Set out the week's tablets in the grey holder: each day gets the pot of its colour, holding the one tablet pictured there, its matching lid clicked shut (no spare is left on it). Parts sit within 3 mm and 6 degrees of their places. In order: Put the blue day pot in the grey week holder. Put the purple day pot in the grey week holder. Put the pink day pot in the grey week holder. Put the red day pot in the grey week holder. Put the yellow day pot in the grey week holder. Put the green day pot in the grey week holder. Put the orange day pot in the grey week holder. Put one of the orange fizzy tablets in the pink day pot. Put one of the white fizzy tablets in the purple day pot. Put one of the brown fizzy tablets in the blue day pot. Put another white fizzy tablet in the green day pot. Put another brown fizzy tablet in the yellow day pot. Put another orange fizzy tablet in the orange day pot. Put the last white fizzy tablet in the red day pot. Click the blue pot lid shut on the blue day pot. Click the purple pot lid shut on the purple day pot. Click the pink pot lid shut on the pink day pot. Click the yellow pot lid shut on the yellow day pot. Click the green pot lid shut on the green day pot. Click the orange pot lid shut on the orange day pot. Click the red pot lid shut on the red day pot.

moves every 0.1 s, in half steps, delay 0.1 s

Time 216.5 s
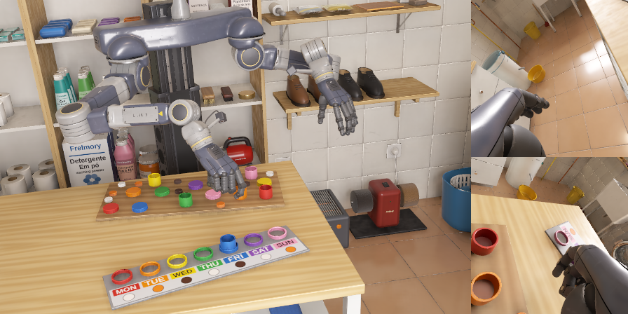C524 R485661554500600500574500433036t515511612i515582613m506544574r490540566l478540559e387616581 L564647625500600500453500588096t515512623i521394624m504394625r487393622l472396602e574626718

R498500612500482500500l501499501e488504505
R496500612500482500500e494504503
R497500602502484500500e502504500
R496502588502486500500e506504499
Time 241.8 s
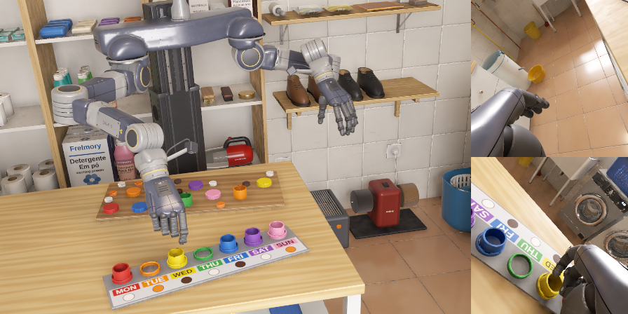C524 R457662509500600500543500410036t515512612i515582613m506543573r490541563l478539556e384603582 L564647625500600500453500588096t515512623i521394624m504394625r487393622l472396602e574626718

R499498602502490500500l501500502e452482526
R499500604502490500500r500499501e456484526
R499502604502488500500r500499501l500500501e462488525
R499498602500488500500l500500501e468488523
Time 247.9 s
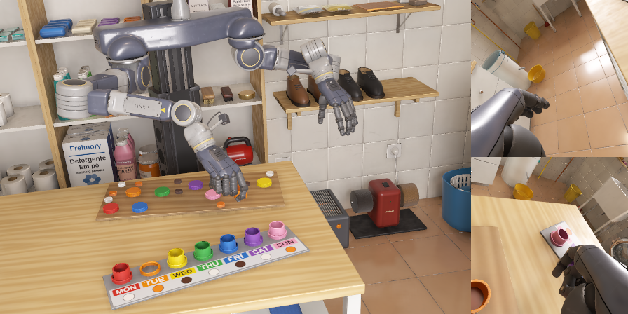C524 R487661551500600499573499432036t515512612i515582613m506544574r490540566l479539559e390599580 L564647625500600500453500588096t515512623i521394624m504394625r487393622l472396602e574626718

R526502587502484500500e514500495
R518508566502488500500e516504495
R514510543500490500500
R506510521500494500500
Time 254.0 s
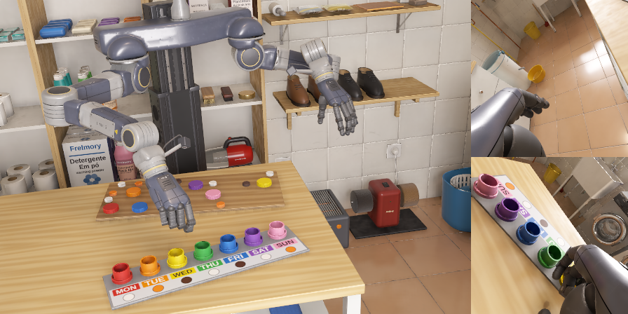C524 R459664520500600500562500422026t516518607i516575608m506543574r490540566l478540559e378605584 L564647625500600500453500588096t515512623i521394624m504394625r487393622l472396602e574626718

R553500599502468500500e498502502
R553500601502470500500e502502498
R553500599502470500500e509502495
R550506593500470500500e515508493
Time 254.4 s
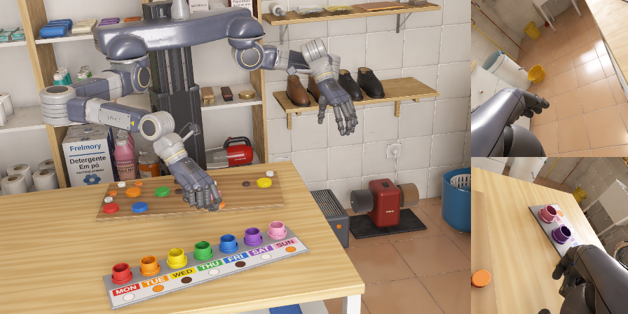C524 R471664542500600499579500438026t516518607i516575608m506543574r490540566l478539559e376604585 L564647625500600500453500588096t515512623i521394624m504394625r487393622l472396602e574626718

R543514580500472498500e513508493
R529524557502474498500e510516495
R517528532502478500500
R507518515500486500500
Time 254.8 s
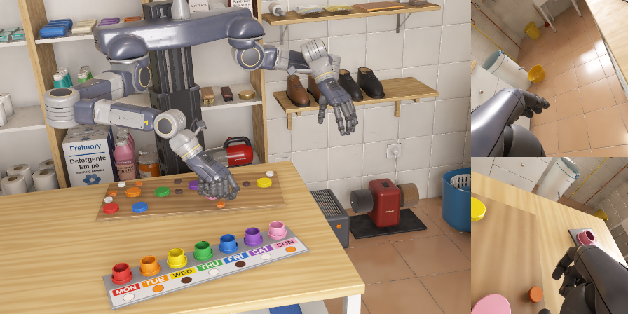C524 R479668557500600500590500456026t516518607i516575608m506543574r490540566l478539559e379606584 L564647625500600500453500588096t515512623i521394624m504394625r487393622l472396602e574626718

R500506504
hold
R498498502
R498500502t501504500i501495500
R498512500t501512500i501488500
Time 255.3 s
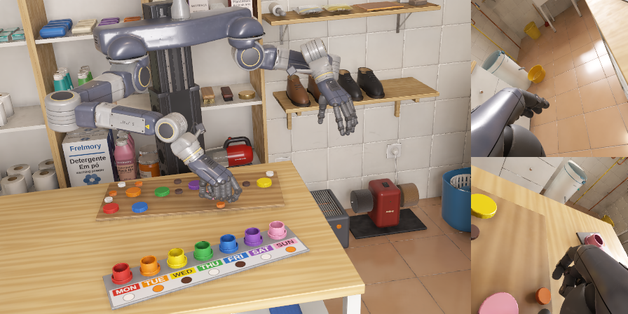C524 R480670558500600500591500459026t516518607i516575608m506543574r490540566l478539559e379608584 L564647625500600500453500588096t515512623i521394624m504394625r487393622l472396602e574626718

R498524500i502488500
R498522502i501494499
R498512502i501495499
Rt500499500i500499499
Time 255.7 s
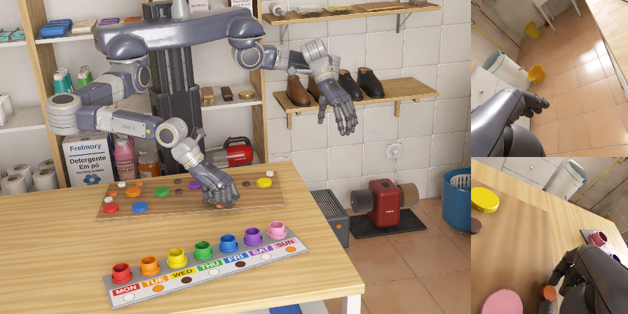C524 R480673557500600500591500459009t517529607i518564608m506543574r490540566l478539559e379611584 L564647625500600500453500588096t515512623i521394624m504394625r487393622l472396602e574626718

Rt499495499i500497499m500500499r500500499
Rt500498498i501495498m500500497r500500497l501500498
Rt500501498i501494498
R498496502t500502499m500500497r500500497l501500497
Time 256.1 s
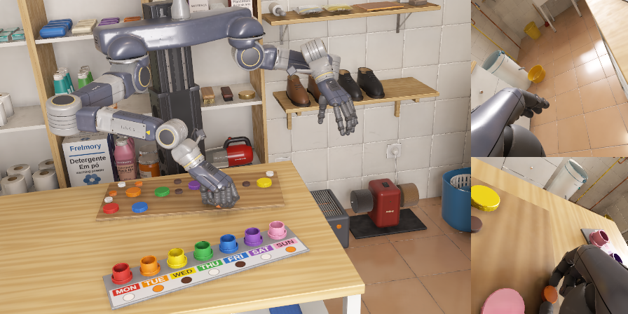C524 R480674557500600500591500459011t517526606i518561607m506543573r490540565l479539559e379611584 L564647625500600500453500588096t515512623i521394624m504394625r487393622l472396602e574626718

R500490502t501505499i501494498m500500497r500500497
R500476500500504500500t500504499m500500497l500500498
R505464494500508500500t500504499i501493498m500500497r500500497l500500498
R520456478500514500500i501492497m500500497l500501498e527470486
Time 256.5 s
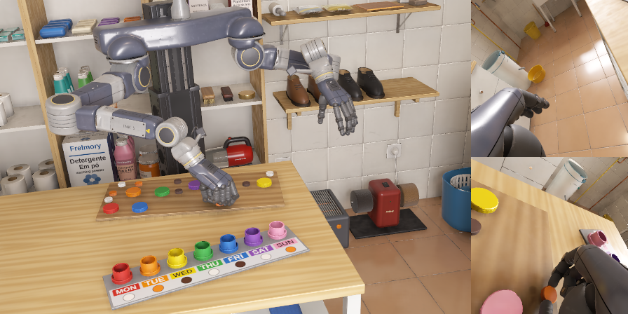C524 R480672557500600500591500458009t518528606i518561608m506543569r490540561l479540556e379610584 L564647625500600500453500588096t515512623i521394624m504394625r487393622l472396602e574626718

R538458461500518500500m500500497r500501497l500501498e546470480
R553468446500522500500e564482476
R560482435500524500500m500501498r500501498l500501498e574494477
R562492431500524500500e584498479
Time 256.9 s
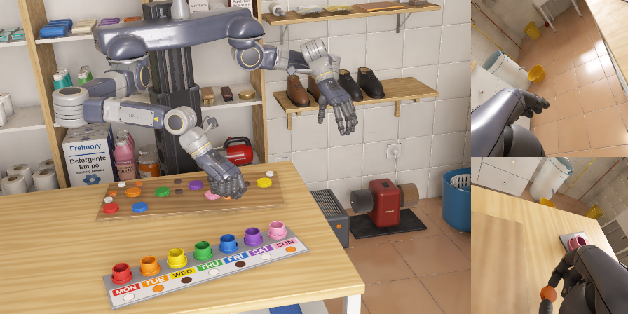C524 R487664549500600500585500447008t518529607i518561608m506543565r490541558l479541553e388604580 L564647625500600500453500588096t515512623i521394624m504394625r487393622l472396602e574626717

R565496429498522500500e590500484
R565498429498524500500m500501499r500501499l500501499e593502490
R562498431498524500500e595504496
R558500435498522500500e598508503
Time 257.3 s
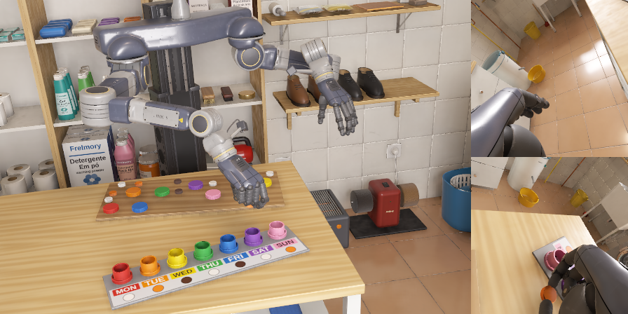C524 R501663534500600501574501433009t518529607i518561608m506545564r490542557l478542552e407604576 L564647625500600500453500588096t515512623i521394624m504394625r487393622l472396602e574626718

R553502441498520498500r499501499e594508508
R538508455498518498500e577512511
R523510472498514500500
R509508487
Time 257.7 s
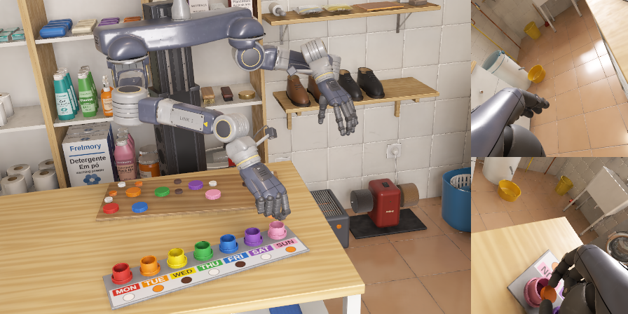C524 R513664521500600501563501422009t518529607i518561608m506545563r490543556l478542551e426606578 L565647625500600500453500588096t515512623i521394624m504394625r487393622l472396602e574626718

R500504496498502500500
hold
hold
R498498502
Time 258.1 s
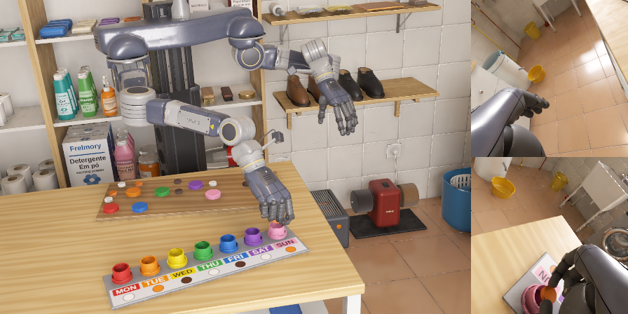C524 R515665519500600500560500420009t518529607i518561608m506545563r490543556l478542551e430607579 L564647625500600500453500588096t515512623i521394624m504394625r487393622l472396602e574626718

hold
R498500502t499501499i501496498
R496506502t499500500i500499500
R496508502t500498500i500501500
Rt500497500i499503500
R498492504t500496500i500504499
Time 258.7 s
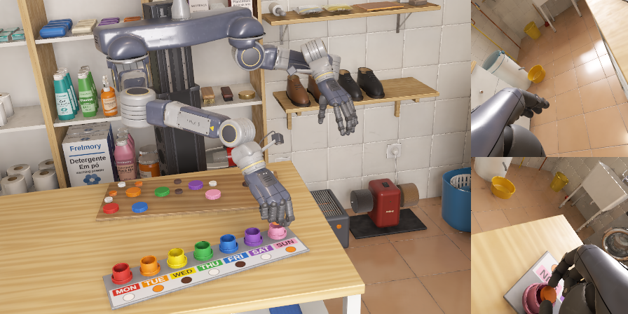C524 R514666519500600500560500420010t517528607i518561609m506545563r490543556l478542551e430607579 L564647625500600500453500588096t515512623i521394624m504394625r487393622l472396602e574626718

R499474512t499493500i499510499m500499503r500499502l500499501
R497468530t498491500i499512499m500499506r501497503l501498504
R497476560500498500500t499495500m500498507r500498506l500499503
R496486586500496500500m500499507r500499504l501498505e466474493
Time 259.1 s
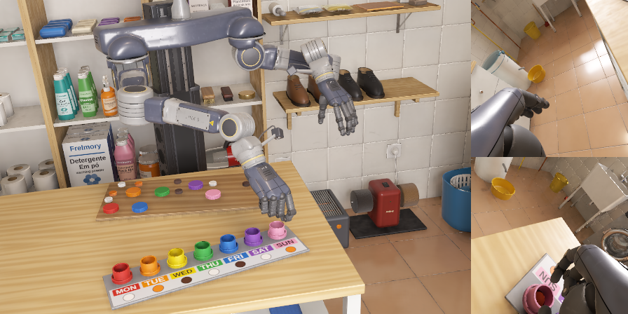C524 R515662522500600500560500420022t517520607i517571608m506544566r490541558l478541552e428605578 L565647625500600500453500588096t515512623i521394624m504394625r487393622l472396602e574626718

R497494602500496500500t500500499m500500505l500500503e468474495
R498498610500496500500r500500502l500500503e474478498
R498500612502494500500r500500502l500500502e484484499
R498500612m500500501r500500502e490482501
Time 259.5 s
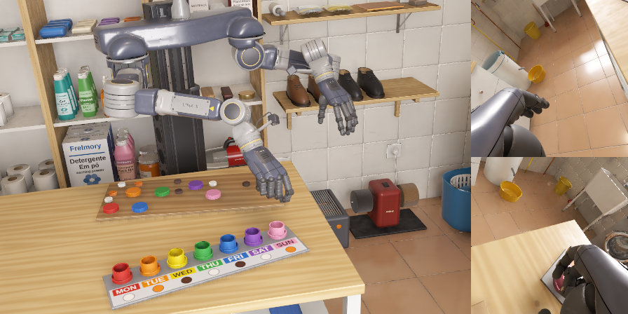C524 R515660543500600499563499422026t516518606i517576607m506544573r490540562l478540557e420599577 L564647625500600500453500588096t515512623i521394624m504394625r487393622l472396602e574626718

R498500612502496500500r500500502e500484502
R498500612500496500500r500500502l501500501e510486503
R498498610500496500500r500500502e518488504
R498500610502494500500l501499501e524494504
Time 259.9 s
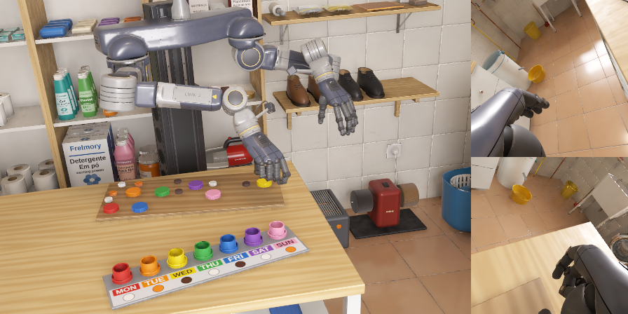C524 R514661567500600499565500424026t516518606i517576607m506544574r490540565l478540559e419595577 L565647625500600500453500588096t515512623i521394624m504394625r487393622l472396602e574626718

R498506612e532498505
R499514604500496500500e538504505
R498524588500496500500e538514505
R498532566e534520505
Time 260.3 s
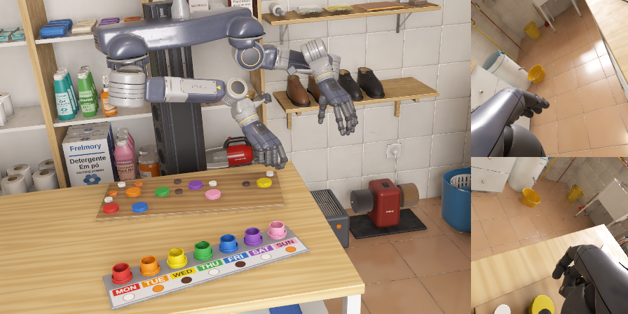C524 R514662590500600499568499426026t516518606i517576607m506544574r490540566l479539560e425594578 L564647625500600500453500588096t515512623i521394624m504394625r487393622l472396602e574626718

R499536538502498500500e524518504
R499528516500498500500e512518501
R497514506500498500500e504508500
Re500504500
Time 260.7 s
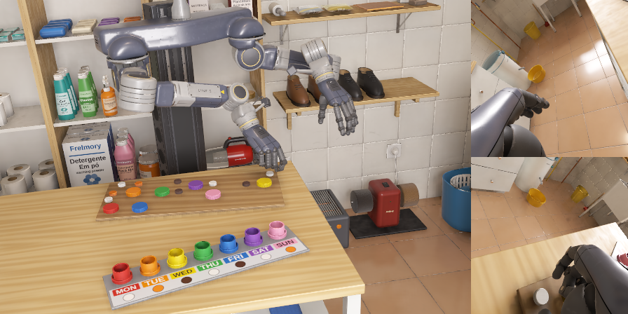C524 R515669600500600500569500427026t516518606i517576607m506544574r490540566l479539560e431598579 L565647625500600500453500588096t515512623i521394624m504394625r487393622l472396602e574626717

hold
hold
hold
R496498500
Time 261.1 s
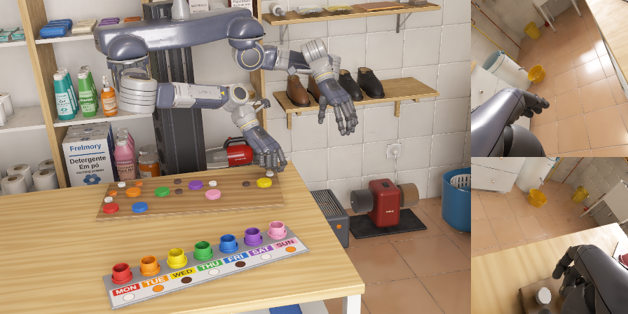C524 R515670600500600500569500428026t516518606i517576607m506544574r490540566l479539560e431599579 L565647625500600500453500588096t515512623i521394624m504394625r487393622l472396602e574626717

hold
R496500500
hold
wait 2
R498512500t501508500i501492500
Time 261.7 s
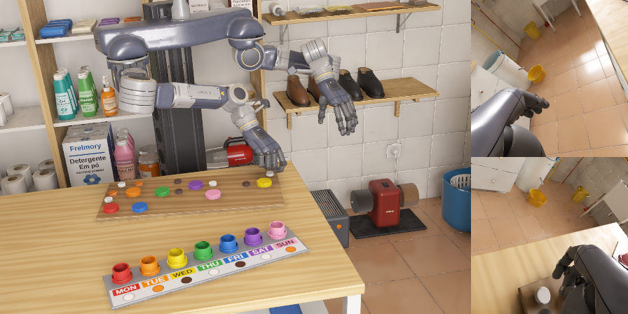C524 R514670600500600500569500428026t516518606i517576607m506544574r490540566l479539560e430599579 L565647625500600500453500588096t515512623i521394624m504394625r487393622l472396602e574626717

R498524502t501511500i501488500
R498522502t501510500i501488500
R498512502t501506500i500495500
Ri501495500
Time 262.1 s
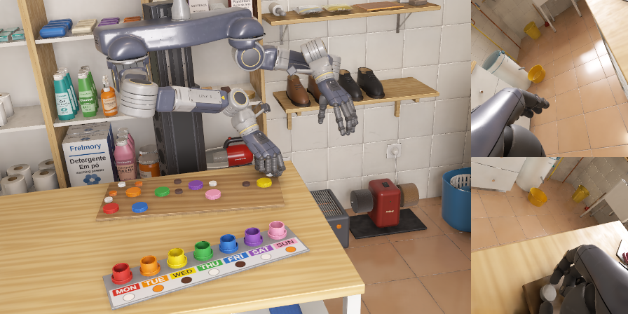C524 R514674600500600500569500428012t517527606i518565608m506544574r490540566l479539560e431601579 L565647625500600500453500588096t515512623i521394624m504394625r487393622l472396602e574626717

Rt500496500i500499500
Rt499495499i500497499m500500499r500500499l500500499
R498500500t500499499i501495498m500500497r500500497l500500497
R498496500t500505499i501492498l501500497
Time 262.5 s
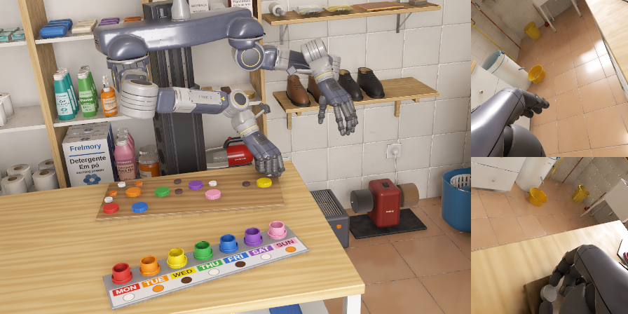C524 R514674600500600500569500428012t517526606i518562607m506544574r490540566l479539559e431602579 L565647625500600500453500588096t515512623i521394624m504394625r487393622l472396602e574626717

R496490500m500500497r500500497
R496476500t501505498i501494498m500500497r500500497l501501497e496482500
R497464494500502500500t500505498i501492497m500500497e492472499
R492458473500504500500m500500497r500500497l500500498
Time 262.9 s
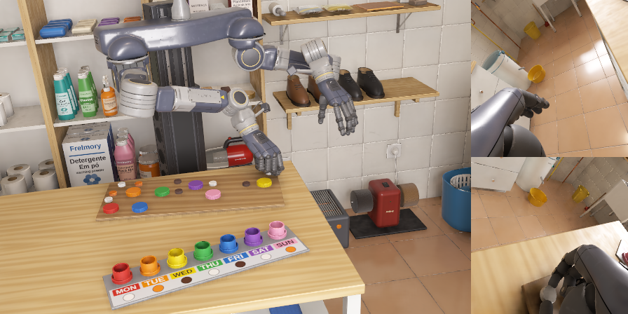C524 R514672600500600500569500428009t517528607i518560608m507544570r490540562l479539556e430600579 L565647625500600500453500588096t515512623i521394624m504394625r487393622l472396602e574626717

R489460449500504500500m500500497r500501497l500500498
R485468422500506500500
R480480406500506500500m500500497r500501498l500501498e454490494
R479490398500506500500e452496494
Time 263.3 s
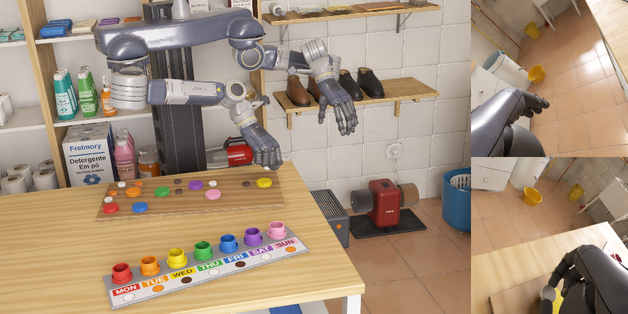C524 R513664589500600500567500425008t518529607i518561609m507544566r490540559l479540553e424596578 L565647625500600500453500588096t515512623i521394624m504394625r487393622l472396602e574626717

R481496396500506500500e462500497
R481500396500508500500t499503497m500501498r500501499l500501499e468506497
R479498396498508498500e474510498
R479498396498506498500e478510498
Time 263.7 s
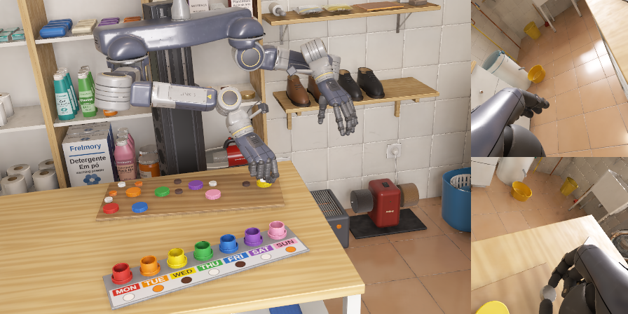C524 R509663566499600500563501422008t518529607i518561609m507544564r490541557l479541552e415595577 L564647625500600500453500588096t515512623i521394624m504394625r487393622l472396602e574626718

R479500396500506500500i502491495r499501499
R481500398500508500500
R481498398500508500500
R481498398498506500500e512514499
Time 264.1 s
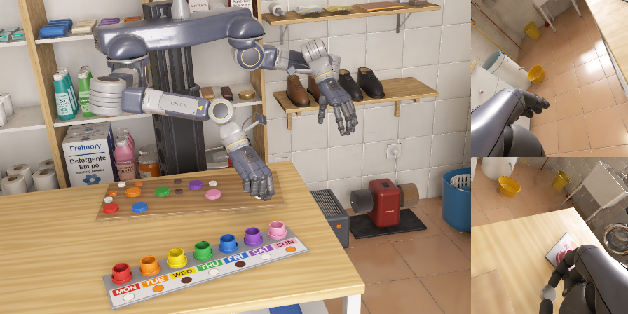C524 R505663543500600500559500419008t518529607i518561609m507545563r490542556l478541551e412598577 L564647625500600500453500588096t515512623i521394624m504394625r487393622l472396602e574626718

R483498400498506498500
R482498410498506500500
R485502424498506500500
R489508447
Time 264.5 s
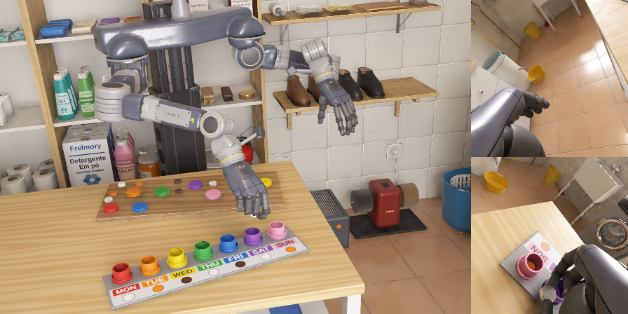C524 R501663521500600500555500416008t518529607i518561609m507545563r490542556l478541551e415602576 L564647625500600500453500588096t515512623i521394624m504394625r487393622l472396602e574626718

R491510465500502500500
R495506484
hold
hold
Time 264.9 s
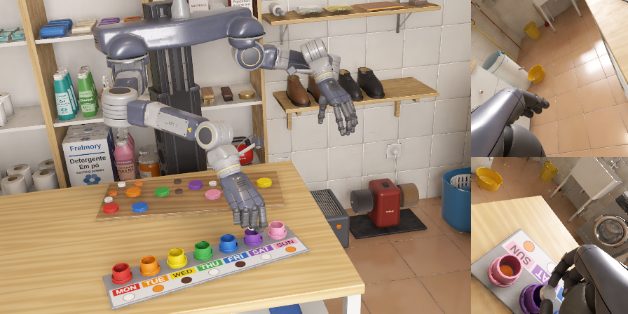C524 R500665513500600501553501415008t518529607i518561609m507545563r490542556l478541551e419606577 L564647625500600500453500588096t515512623i521394624m504394625r487393622l472396602e574626718

hold
hold
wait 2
R500498504
hold
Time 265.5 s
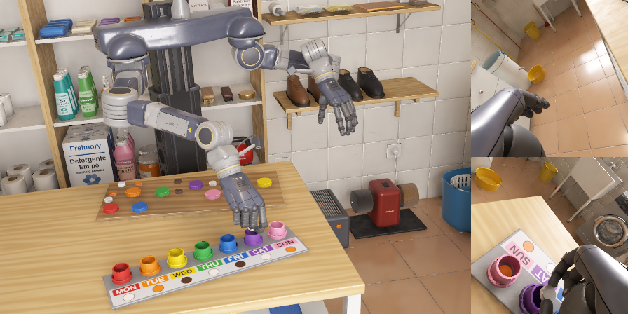C524 R500665513500600500553500415008t518529607i518561609m507545563r490542556l478541551e419606577 L564647625500600500453500588096t515512623i521394624m504394625r487393622l472396602e574626718

hold
hold
R498506502t500501499i501495498
R498510502t500500499i500499500
R498508502t500498500i500502500
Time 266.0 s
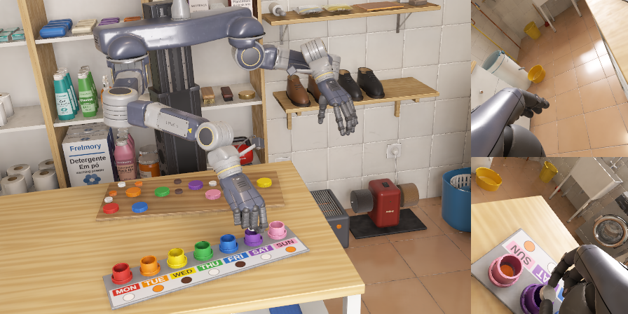C524 R500666513500600500553500415009t518529607i518561609m507545563r490542556l478541551e419606577 L564647625500600500453500588096t515512623i521394624m504394625r487393622l472396602e574626718

R498500502t500497500i500503500
R498492502t500496500i500504499
R498482504t499493500i499509499m500499503r500499502l500499502
R499472508500496500500t498486503i498516500m500499506r501497503l500499504e496484498
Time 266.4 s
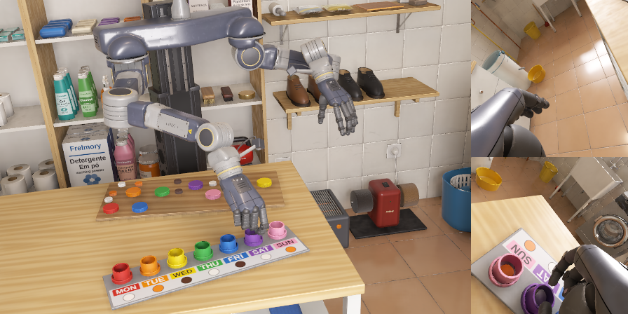C524 R500665513500600500553500415015t518525607i518565608m507545563r490542556l478541551e419606577 L564647625500600500453500588096t515512623i521394624m504394625r487393622l472396602e574626718

R503468514500492500500t497484511i497521513m500500507r500499506l500499503e498484500
R508470523498490500500t498484516i498515517m500500506r500499504l501499505e496484500
R513478533500490500500t500490513m500500505r500500503l501499504
R517486540500488500500t501496506i500503505m500500504r500500502l501499504
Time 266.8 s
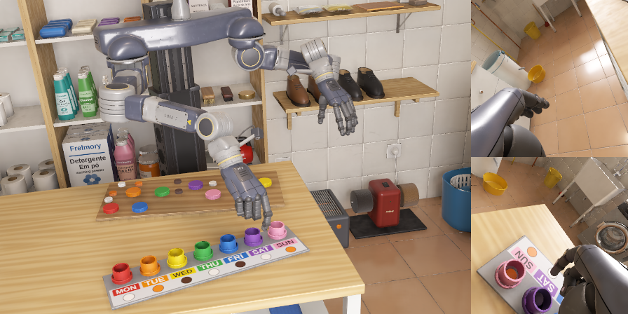C524 R502659516500600500558500419045t515506621i515588623m507544571r490540562l478540556e417603577 L564647625500600500453500588096t515512623i521394624m504394625r487393622l472396602e574626718

R518494542500488498500t500499502i500502501r500500502l500500502
R519500540500490498500r500500502
R515502533500492500500t500499500r500500502
R510506525500492500500r500500502
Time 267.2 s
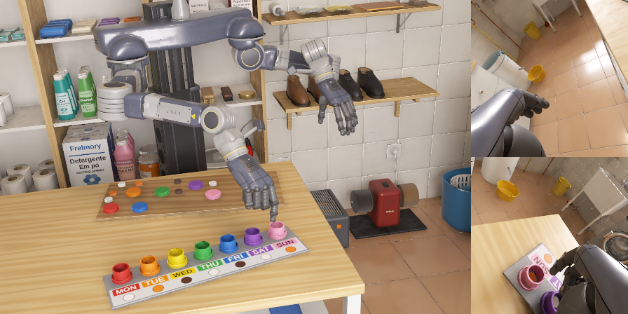C524 R506659525500600500564500424048t515504625i515590625m507544574r490540564l478539559e416602577 L564647625500600500453500588096t515512623i521394624m504394625r487393622l472396602e574626718

R506508519
R501506510500498500500
Rt499500500
hold
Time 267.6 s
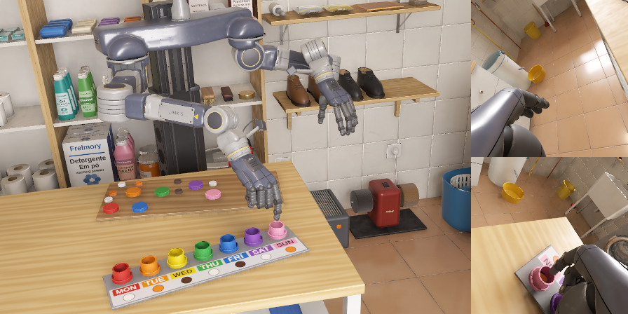C524 R507660528500600500567500426049t515503624i515590625m507544574r490540566l478539559e416602577 L564647625500600500453500588096t515512623i521394624m504394625r487393622l472396602e574626718

hold
R496518504
R493536505e504514498
R494536503
R498522502
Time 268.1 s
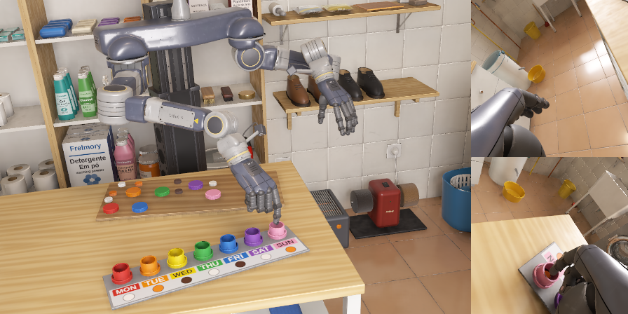C524 R507664528500600500567500426049t515503624i515590625m507544574r490540566l478539559e416604576 L564647625500600500453500588096t515512623i521394624m504394625r487393622l472396602e574626718

R500512498
R505500494
R502494496
R500484500
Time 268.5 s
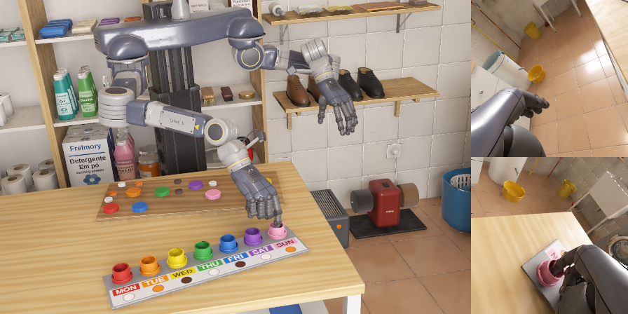C524 R507667528500600499567499426049t515503624i515590625m507544574r490540566l478539559e417605577 L564647625500600500453500588096t515512623i521394624m504394625r487393622l472396602e574626718

R498466502
R498454502
R498466502
R498486502
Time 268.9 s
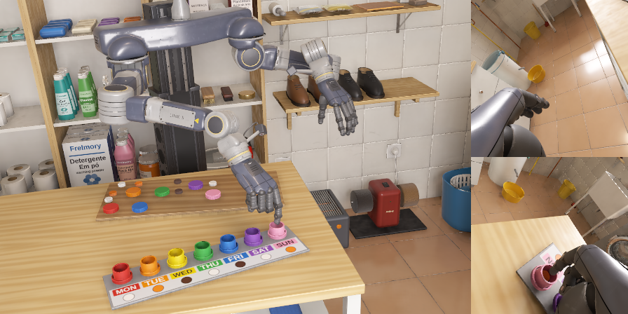C524 R508661527500600500567500426049t515503624i515590625m507544574r490540566l478539559e416603577 L564647625500600500453500588096t515512623i521394624m504394625r487393622l472396602e574626718

hold
hold
hold
R494500520t500501499i500497496e496488500
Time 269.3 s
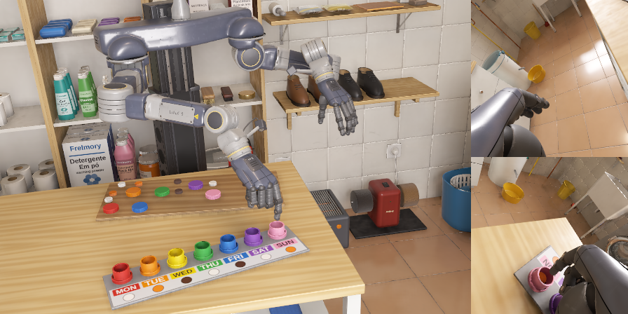C524 R508660527500600500567500426049t515503624i515590625m507544574r490540566l478539559e416602577 L564647625500600500453500588096t515512623i521394624m504394625r487393622l472396602e574626718

R490500539t501507493i501488482e486486499
R487500561t501512485i501489483e474486500
R483504577t501510484i501492488e472488500
R480510589t500505490e470488501
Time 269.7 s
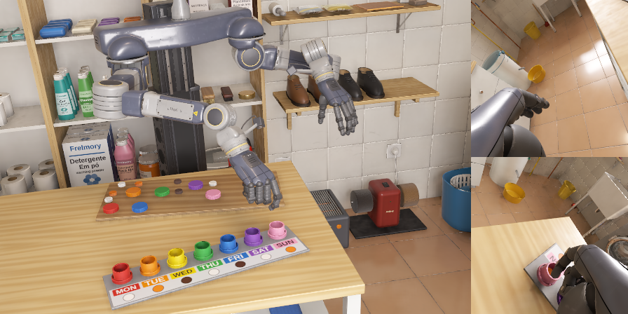C524 R506660535500600499567500426035t516511618i516578611m507544574r490540566l478539559e412599577 L564647625500600500453500588096t515512623i521394624m504394625r487393622l472396602e574626718

R481512597t499500500i500497499e476488502
R481514599502498500500t500501498i500499500e478492502
R481514599t500500499i500499499e488496501
R479516599t500503498i500497499m500500499r500500498l501500499e492496501
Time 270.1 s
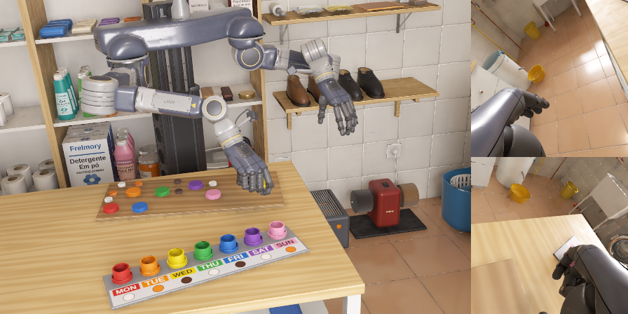C524 R502662555500600499567499426029t516516609i516575607m507544574r490540566l478539559e406597577 L564647625500600500453500588096t515512623i521394624m504394625r487393622l472396602e574626718

R481518599t500499500i500501500m500500501r500501500l501500500
R482518593t500501500i500499500m499500500r500500499
R485516581t501501499i500502501m500500501r500500501e512504499
R487518561
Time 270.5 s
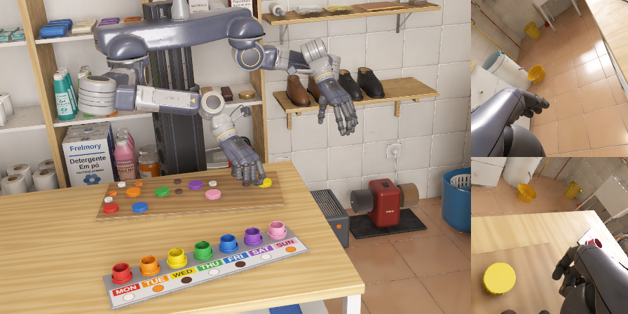C524 R498666576500600500567500426027t516517608i516574607m506544574r490540565l479539559e405597577 L564647625500600500453500588096t515512623i521394624m504394625r487393622l472396602e574626718

R490516543t500501499
R494510524
hold
hold
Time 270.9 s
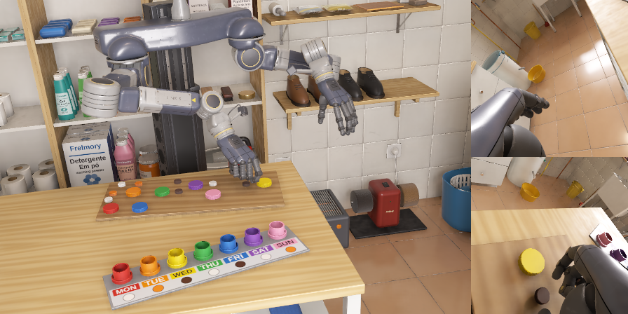C524 R497670586500600500567500426026t516518607i517575608m507544574r490540566l479539559e407599577 L564647625500600500453500588096t515512623i521394624m504394625r487393622l472396602e574626717

hold
R500514500t501508500i501492500
R500526500t501512500i501488500
R498524502i501488500
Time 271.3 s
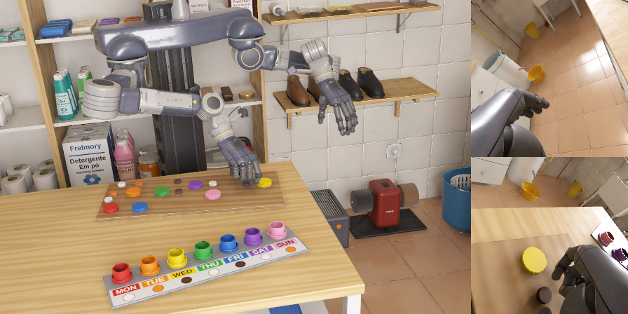C524 R497672586500600500567500426020t517522607i517571608m507544574r490540566l479539559e407599577 L564647625500600500453500588096t515512623i521394624m504394625r487393622l472396602e574626717

R498512502i501495500
Rt501504500i501495500
Rt499494499i500498499
Rt499496498i500496498m500500498r500500498l500500499
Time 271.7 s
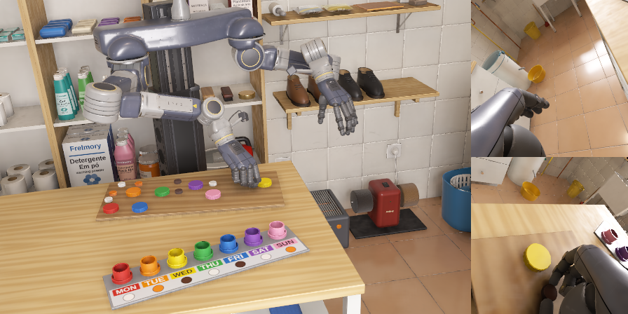C524 R497674586500600500567500426008t517530607i518563608m507544574r490540566l479539559e408602576 L564647625500600500453500588096t515512623i521394624m504394625r487393622l472396602e574626717

R498502502t500499498i501495497m500500497r500500497l500500497
R498496502t501504499i501494498m500500497
R498490502i501495499m500500497r500500497l501500497
R498476498t500504499i501494499m500500497r500500497e500480502
